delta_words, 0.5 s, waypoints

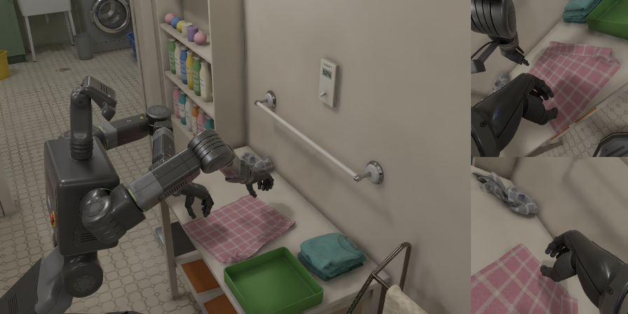R 57 1031 1512, 17 97 17, 55 -23 80, 27, tips 15 26 125, 21 68 125, 4 68 125, -12 69 122, -28 71 109. L -151 1027 1370, 1 100 -1, -95 0 -32, 25, tips 15 -27 124, 21 -67 125, 4 -68 125, -13 -69 122, -28 -71 109. Base. Camera 1841, -1 50 86, 100 2 0

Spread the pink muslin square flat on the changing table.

R left 35 down 19 away 48 tipnear 8 cw 17 tipleft 11 close 1t500501500i500500500m500500500r500500500l500499500 L left 35 down 22 away 43 ccw 15 open 1t500501500i500499500m500501500r500501500l500501500 B500500500
